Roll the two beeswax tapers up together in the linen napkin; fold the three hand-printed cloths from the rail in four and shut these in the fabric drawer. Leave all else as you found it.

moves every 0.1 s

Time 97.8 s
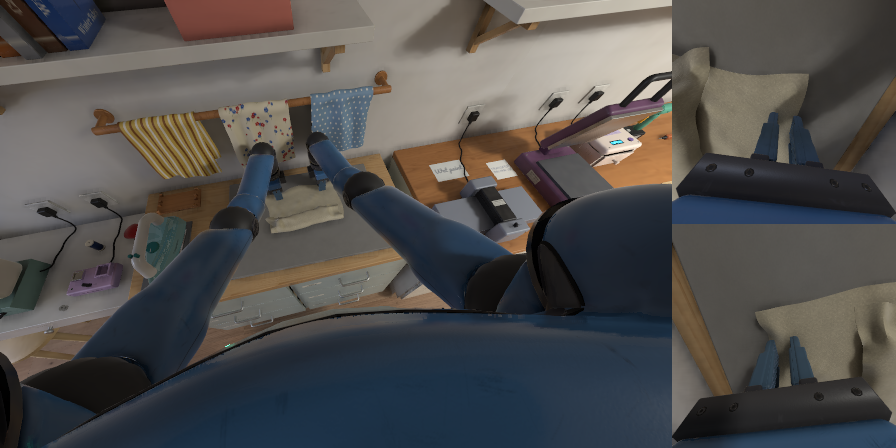C562 R481694397500600501530501405018e514611328 L438694385499600501470499595019e440615307

R501502499500500500495 L500501500500500500495
hold
R500502500500500500496 L500501500500500500496
hold
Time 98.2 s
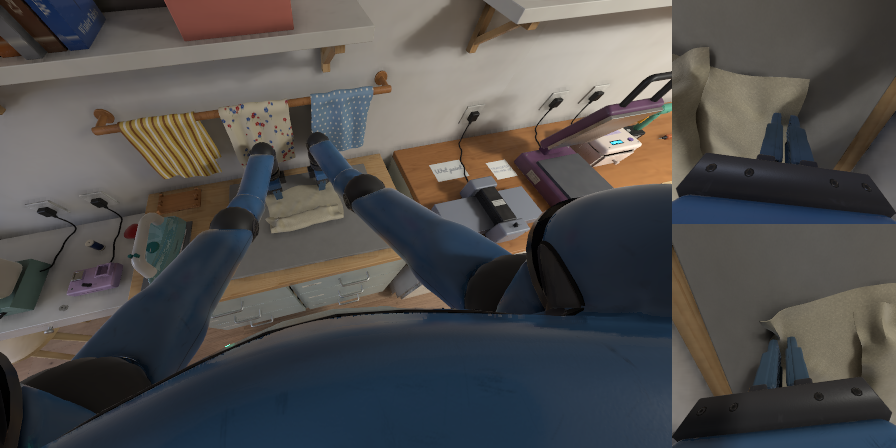C562 R481694397500600501530501405012e514611327 L438694385500600501470499595011e440616307

R500502500499500500497 L500501500500500500497
hold
R501502500500500500497 L500501500499500500497
hold
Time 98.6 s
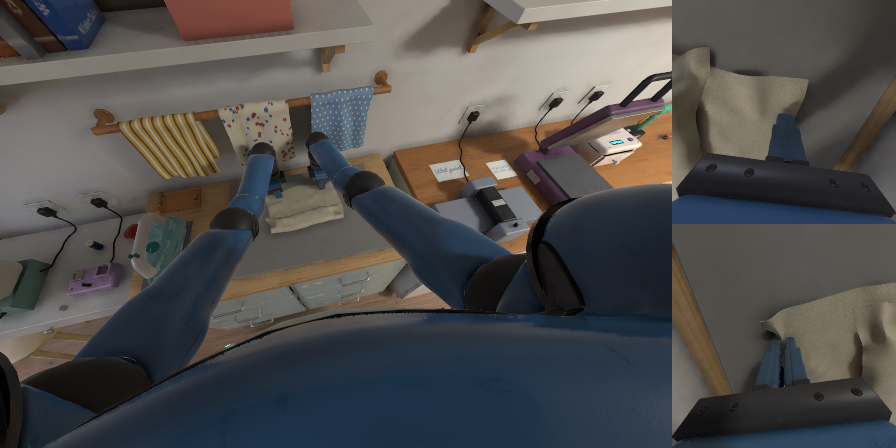C562 R481694397500600501530501405009e514610328 L438694385500600501470499595000e440615307

hold
hold
R501502499500500500497
hold
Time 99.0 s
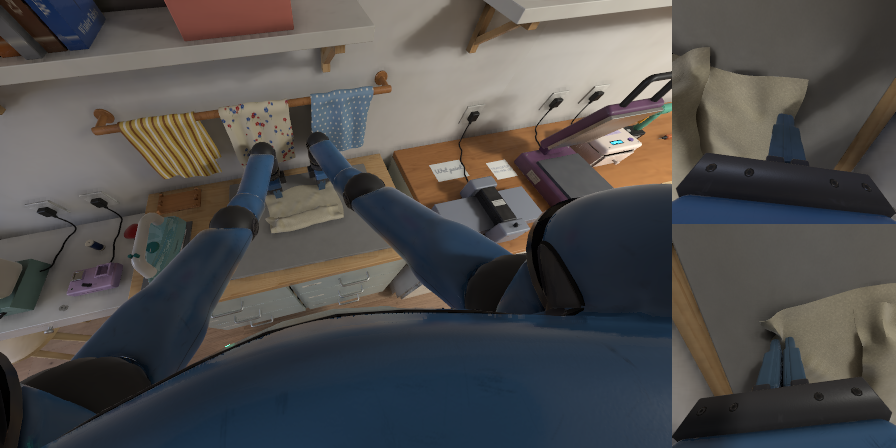C562 R481694397500600501530501405007e514611327 L438694385500600500470500595000e440615308

hold
hold
hold
R500499499499500499539 L500499500500500500540
R500497499 L500497500500500500540
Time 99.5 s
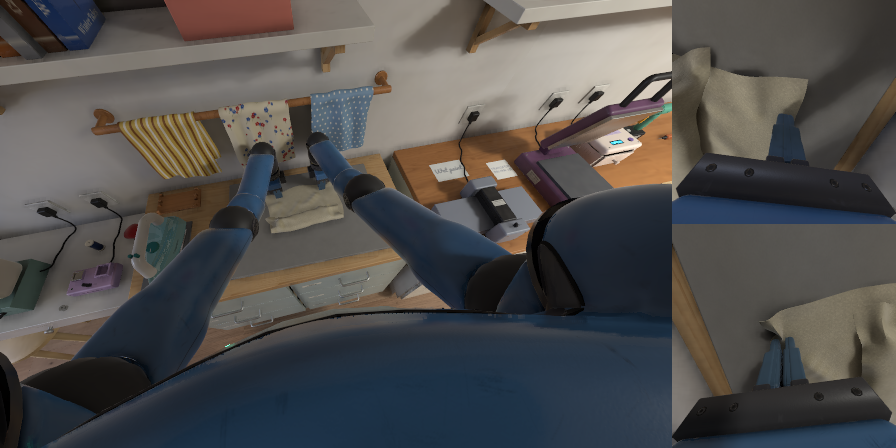C562 R481694397500600500530500405007e514611327 L438694385500600500470500595000e440615307

R500495499 L500495500500500500540
R501495498 L500494499500500500540
R502498495499500500500 L501497496
R502499494 L502499495
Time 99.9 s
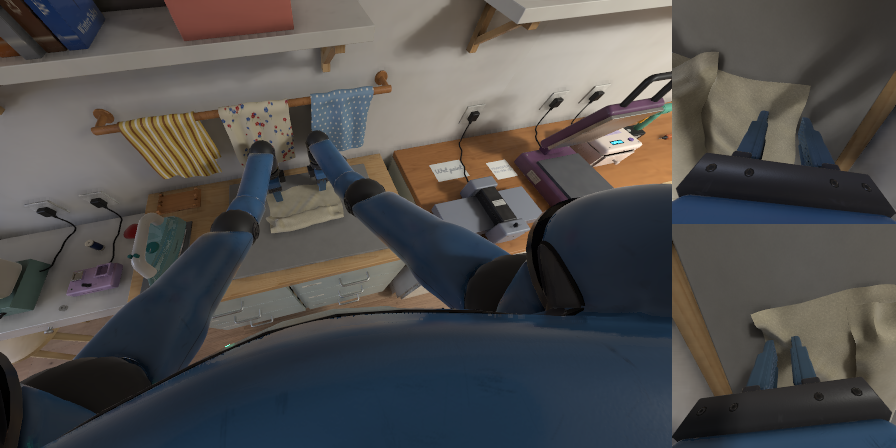C562 R482692396501600500530500405022e514614325 L438692384500600500470500595043e440617305

R501500494 L502501495
R501501495 L501500496
R500500498
L500500500
